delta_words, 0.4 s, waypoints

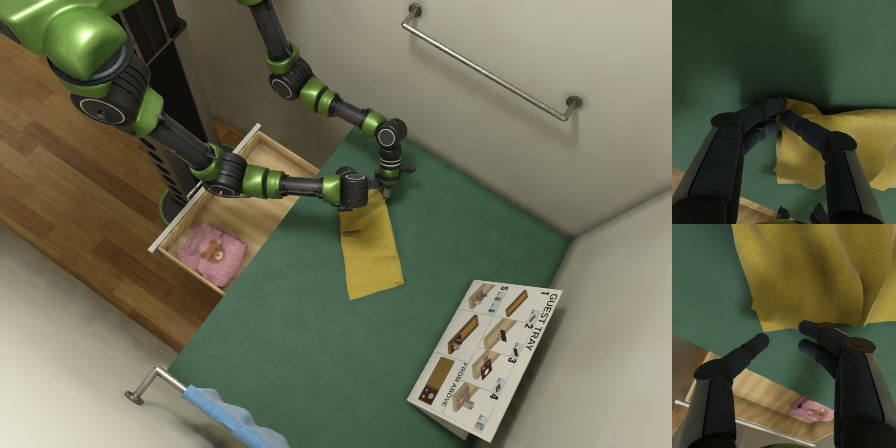R 134 1310 549, 0 100 0, 13 0 -99, 32, tips 0 -25 145, 12 24 147, -12 23 146. L 268 1350 604, 0 100 -2, 14 -2 -99, 0, tips 0 4 141, 12 -7 145, -12 -7 144. Base. Camera 2170, 8 94 33, 100 -9 0

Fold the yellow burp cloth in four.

R right 0 close 1t500500500i500500500m500500500 L right 12 away 3t500486493i500514494m500513494 B500500500
